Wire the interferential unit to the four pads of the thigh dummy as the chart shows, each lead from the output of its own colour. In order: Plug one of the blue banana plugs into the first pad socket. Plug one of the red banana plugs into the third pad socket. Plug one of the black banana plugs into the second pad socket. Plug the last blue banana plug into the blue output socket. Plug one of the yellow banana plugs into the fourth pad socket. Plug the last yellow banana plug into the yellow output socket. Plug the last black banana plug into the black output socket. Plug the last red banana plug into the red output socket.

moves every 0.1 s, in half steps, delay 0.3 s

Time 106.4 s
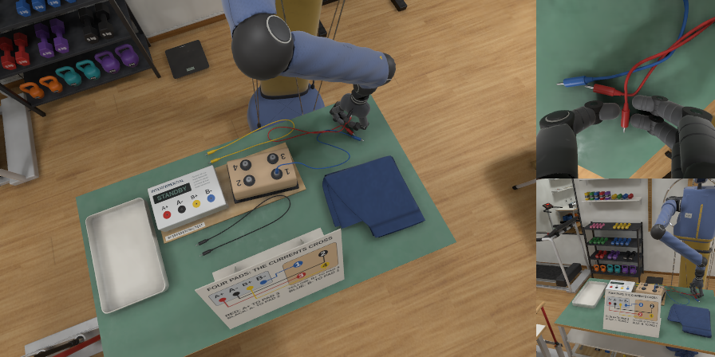C573 R572761389500600500419500559013t500482658i515517660m485517660e493611353

Rt500500501i500496501m500500501
Rt500498501i500496501
Ri500496501
Ri500495500
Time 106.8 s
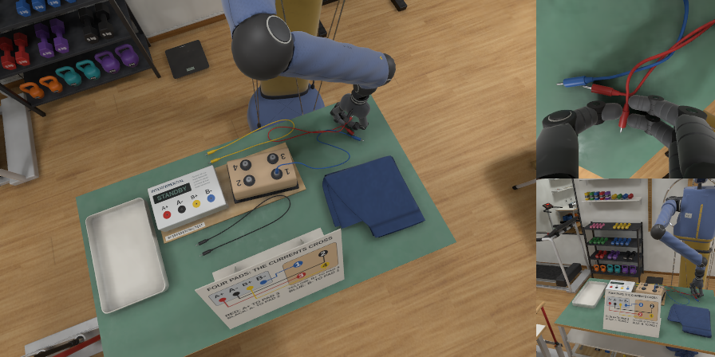C573 R572761389500600500419500559006t500484658i515512660m485513660e493611353

Ri500495500
hold
Rt500500501i500500501
Rt500507497i500496498m500495498
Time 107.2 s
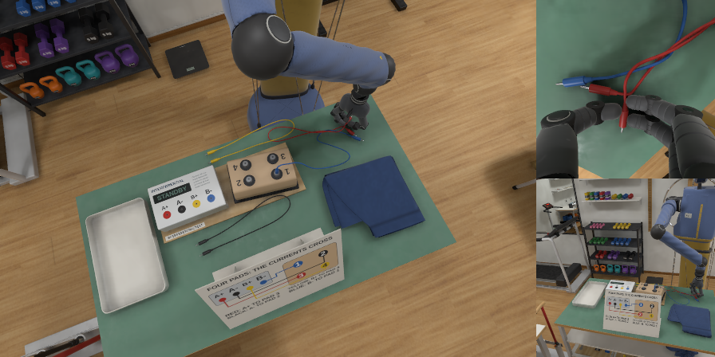C573 R572761389500600500419500559006t500483658i515509660m485513660e493611353

Rt500513493i500491494m500490495
Rt500517490i500487492m500486493
hold
R504496501
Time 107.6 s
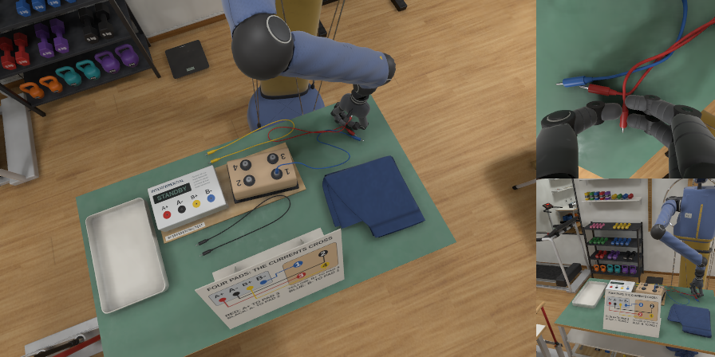C573 R572761389500600500419500559003t500485657i515508659m485512659e493611353

R504488501t500514492
R501478503t500513493i500488494m500488494
R501468503t500510495i500490496m500491496
R501460503
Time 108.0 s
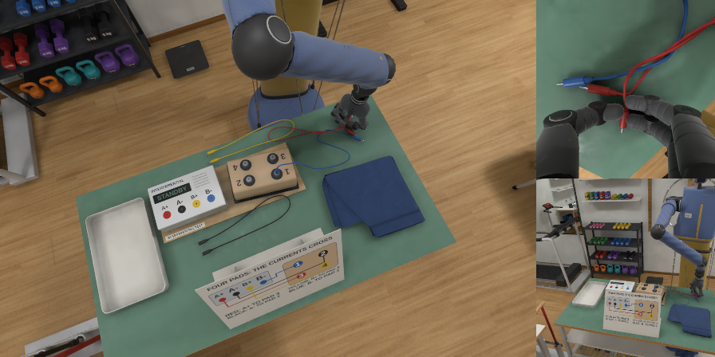C573 R572760389500600500419500559001t500486657i515508659m485512659e493610353

R501458503t500511494m500490495
R501472503i500489494
R501488503
hold
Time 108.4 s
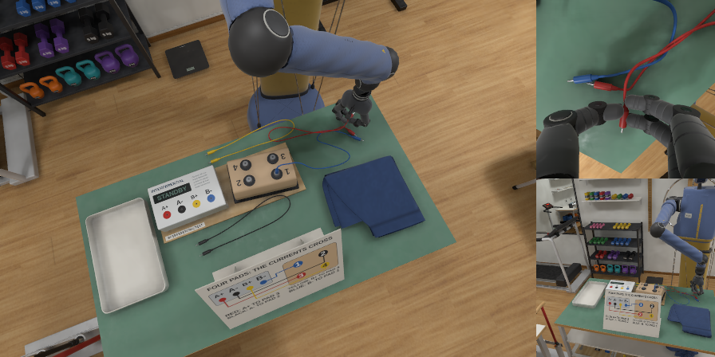C573 R572753389500600500419500559001t500486657i515508660m485512660e492605352

hold
hold
hold
hold
hold
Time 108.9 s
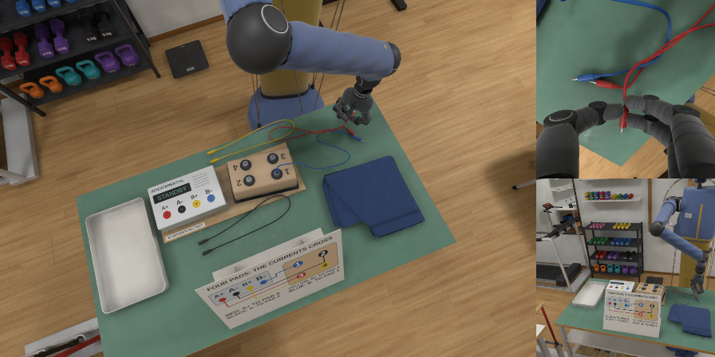C573 R572751390500600500419500559001t500486657i515508660m485512660e491604352

hold
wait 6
R491482494500502500500
R481464488499508497500
R469446481497524492500e431466484
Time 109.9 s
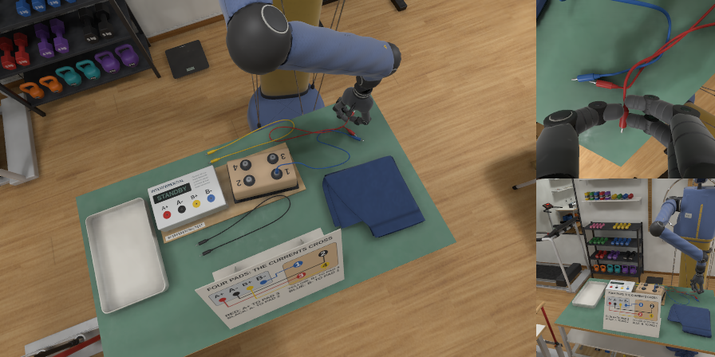C573 R572751389500600500419500559001t500486657i515508660m485512660e492604352

R460438480495542485500e408466483
R462442481495556481500t500512493m500489494
R467452485495562479500t500514492i500487492m500488493
R473460487498564478500t500515491m500486492
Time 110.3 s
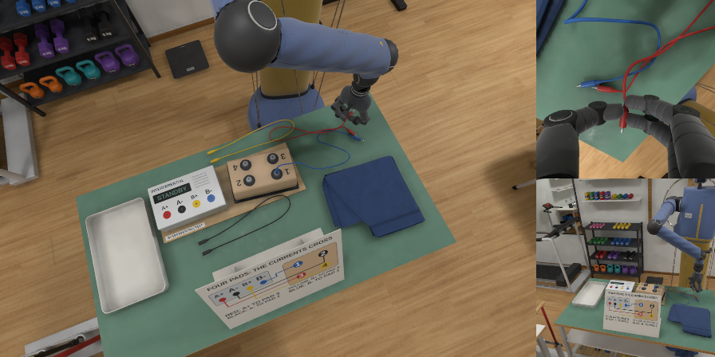C573 R566741386506600497431506572001t500486657i515508660m485512660e479597349

R477466489501564477500t500516490i500486491
R477470489502562473500e394518508
R475470488505562472500e386520511
R473470487507560472500
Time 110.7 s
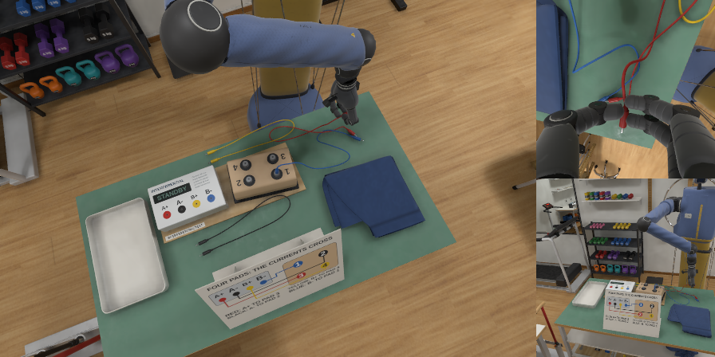C573 R560733382518598491467515593001t500486657i515508660m485512660e457599348

R473474487507560471500
R474472485510558469500
R473476487512556468500
R474476485513556466500e373544545
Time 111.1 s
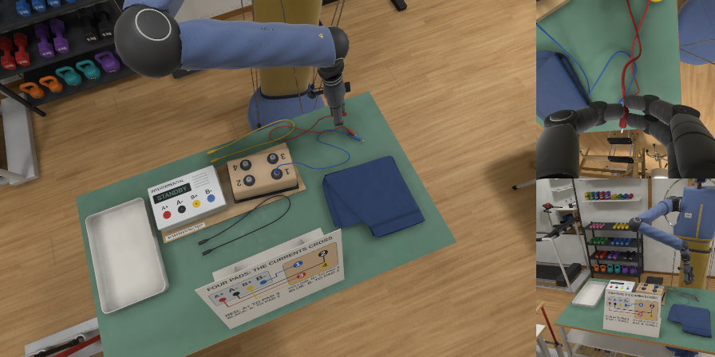C573 R555727379531593483515513598001t500486657i515508660m485512660e434604351

R471478486516556465500e371548555
R472478485518554464500e368548562
R472480485519552462500e371552572
R470480484520550461500e374552581
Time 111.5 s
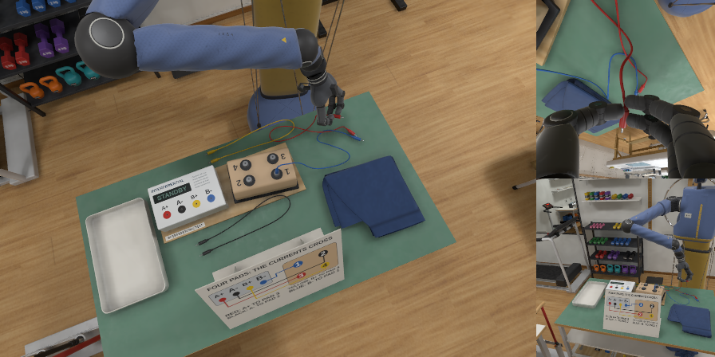C573 R548722375543587475556496583001t500486657i515508660m485512660e410612360

R469484486522548459500e378550587
R468484483525546458500
R470486484526546456500
R469486481528544457500
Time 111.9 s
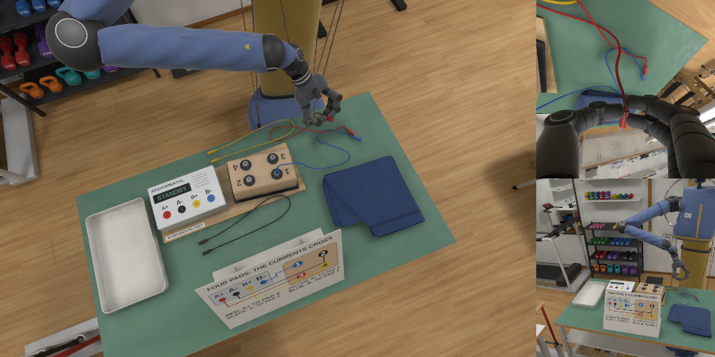C573 R541717371556576468579463549001t500486657i515508660m485512660e387622375

R469488481530542456500
R467490481531540454500e427526583
R466492482531538454500e435522578
R467492481531536454500e443520574
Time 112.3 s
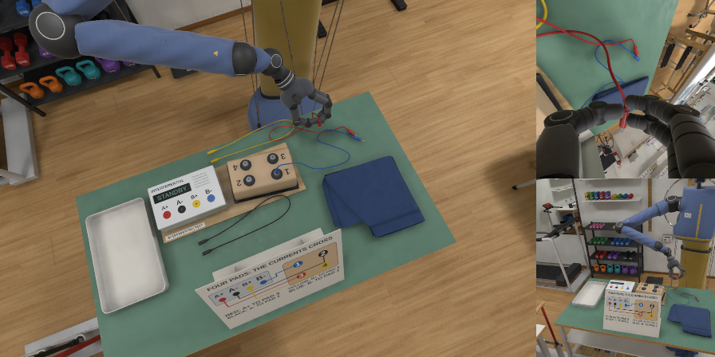C573 R535714367565567463575436517001t500486657i515508660m485512660e369630392

R467494481533534453500e451518571
R465496480536530452500e457514565
R465496480536528452500e461514560
R465496480538526453500e468512554
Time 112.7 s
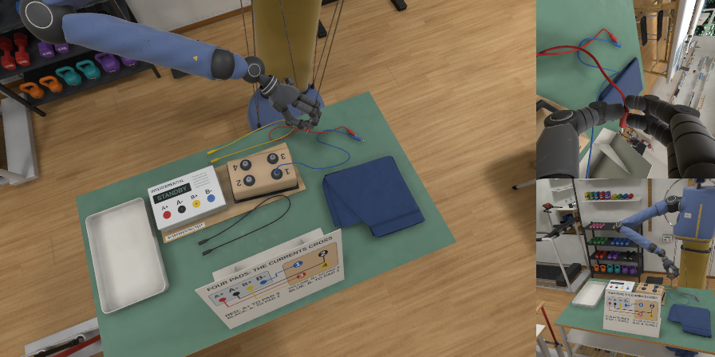C573 R527712362573553458550416480001t500486657i515508660m485512660e357634406

R465498480539526451500e472512549
R464498477539524451500e476512544
R466500478541520451500e480514539
R465500480541518450500e484514535
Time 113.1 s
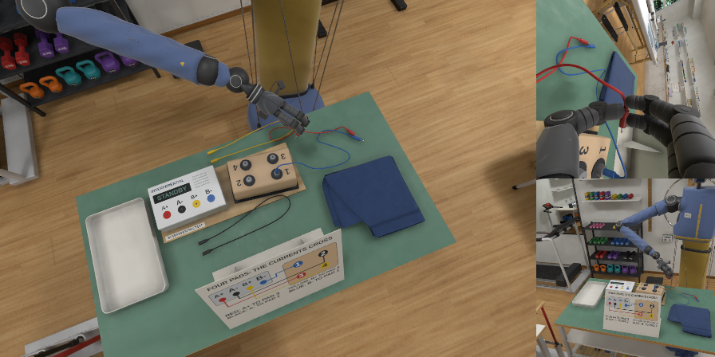C573 R518711356581537454507417445001t500486657i515508660m485512660e351636417

R463498479541516450500
R462498476542514448500
R460498476544510448500
R452500470544508448500
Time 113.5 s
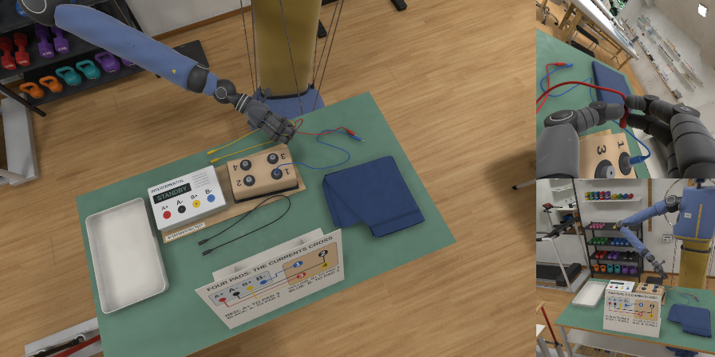C573 R511711352585523452475437426001t500486657i515508660m485512660e347639424

R447504466541506451500e496516520
R456518474528504466500
R474530483514502482500
R490532494
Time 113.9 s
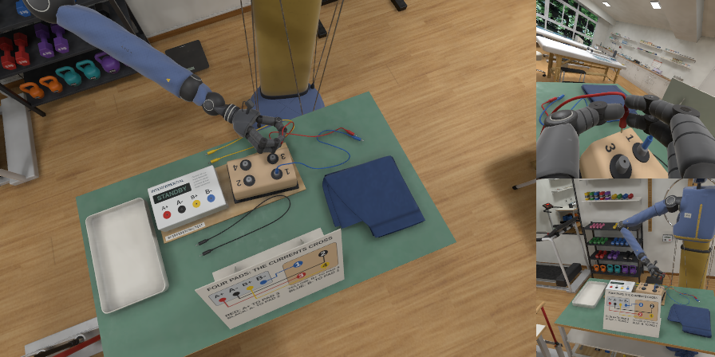C573 R499711345587505451452483414001t500486657i515508660m485512660e346642430

R500526500t500513493i500488493m500488494
R504512501t500511494i500489494m500489495
R503502503
hold
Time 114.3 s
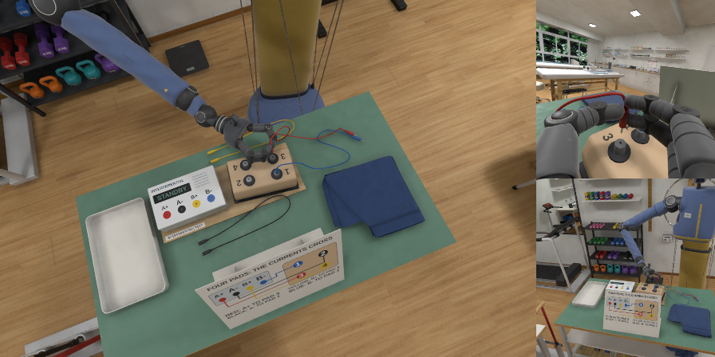C573 R495717342587501450450492413001t500486657i515508660m485512660e348647430

hold
hold
hold
hold
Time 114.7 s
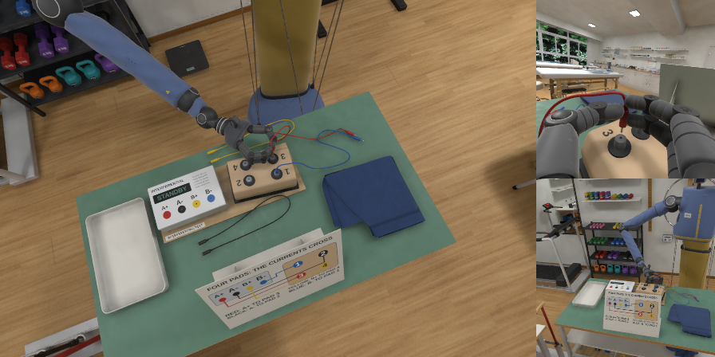C573 R495718342587501450450492414001t500486658i515508661m485512661e348647430

R502500501
R501504503499500502500
R501508503
R501508503
R503508503
R501508503
R501506503
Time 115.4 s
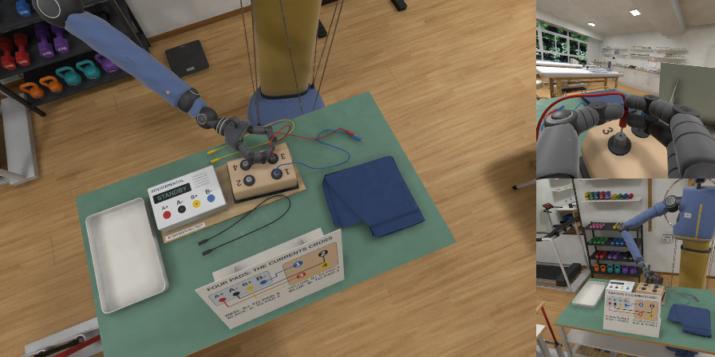C573 R495720342587501450450491414001t500486658i515508661m485512661e349648430

R504504501
R504506501
R504510501t500513493i500488493m500488494
R503514503499500502500t500515491i500486491m500487492
